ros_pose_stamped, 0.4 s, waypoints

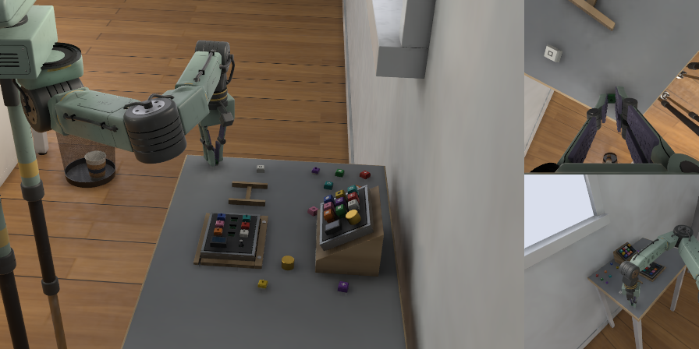R 555 89 831, 0 1 -100, -90 -43 0, 12. Base. Camera 603 -1417 1694, 4 85 -52, 100 -3 2
pose: {position: {x: 0.5554, y: 0.0888, z: 0.8308}, orientation: {x: -0.845, y: 0.535, z: 0.001, w: 0.003}}
gripper: {position: 0.0115}
base: {forward: 0.0000, left: 0.0000, turn_left: 0.000}

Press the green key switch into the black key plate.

pose: {position: {x: 0.5574, y: 0.0732, z: 0.8540}, orientation: {x: -0.837, y: 0.547, z: 0.001, w: 0.002}}
gripper: {position: 0.0089}
base: {forward: -0.0001, left: 0.0000, turn_left: 0.000}
